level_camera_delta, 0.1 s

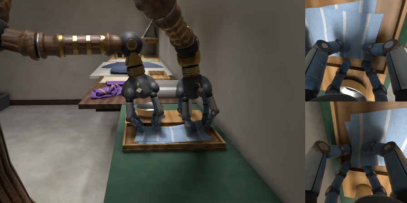R 168 319 879, 20 98 2, -74 14 66, 45, tips 0 -32 179, 32 0 179, 0 33 179, -32 0 179. L -17 319 866, 20 98 1, -64 14 -75, 45, tips 0 32 179, 32 0 179, 0 -32 179, -32 0 179. Base. Camera 1159, 0 26 96, 100 -1 0

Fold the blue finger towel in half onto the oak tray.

R500490498500500500499t500500500i500500500m500500500r500500500 L500490499500500500499t500500500i500500500m500501500r500500500 B500500500
